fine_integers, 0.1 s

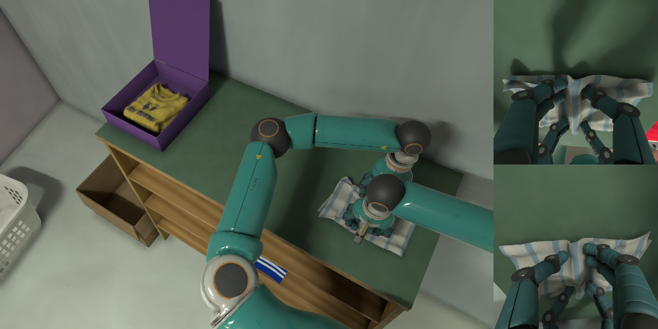R 434 91 867, 14 5 -99, -9 100 4, 22, tips 0 -19 144, 12 19 145, -12 22 146. L 521 101 867, -13 3 -99, 8 -100 -4, 23, tips 0 19 144, 12 -19 145, -12 -22 147. Base. Camera -26 42 1758, 41 37 -83, 61 -79 -6
43353,9133,86686,-1270,29964,693,2248,0,-1936,14385,1152,1890,14514,-1152,2155,14640,52129,10110,86684,-30929,-1231,2044,2310,0,1932,14407,1152,-1943,14526,-1152,-2232,14662,0,0,0

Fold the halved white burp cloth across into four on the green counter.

43346,9138,86383,-1269,29982,651,3894,0,-2974,14583,1152,2831,14711,-1152,2624,14695,52128,10119,86374,-30921,-1232,2111,3915,0,2982,14607,1152,-2793,14726,-1151,-2547,14705,-1,9,0
